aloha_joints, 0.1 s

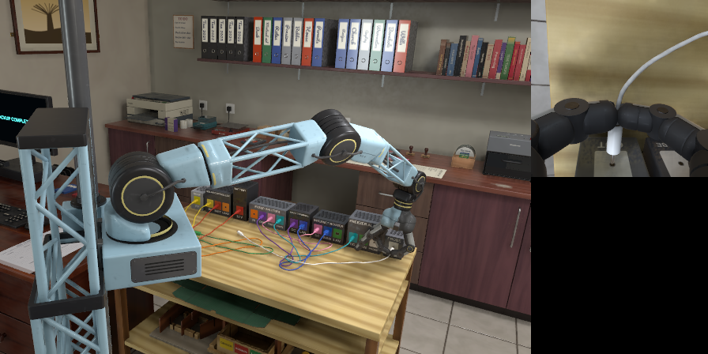R joints 0 76 27 50 -26 67 -113, 906 180 840, -13 2 -99, -71 70 11, 0, tips 0 -13 157, 30 107 170, 0 8 160, -30 107 170. Torso joints 585. Base. Camera -9 -986 1565, 33 89 -31, 94 -34 4
[-0.008, 1.321, 0.476, 0.869, -0.459, 1.166, -1.978, 0.00, 0.000, -0.013, 0.157, 0.030, 0.107, 0.170, 0.000, 0.008, 0.160, -0.030, 0.107, 0.170, 0.585, 0.000, 0.000, 0.000]

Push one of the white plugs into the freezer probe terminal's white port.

[-0.014, 1.331, 0.477, 0.848, -0.460, 1.176, -1.985, 0.00, 0.000, -0.011, 0.156, 0.030, 0.107, 0.170, 0.000, 0.004, 0.158, -0.030, 0.107, 0.171, 0.585, 0.000, 0.000, 0.000]
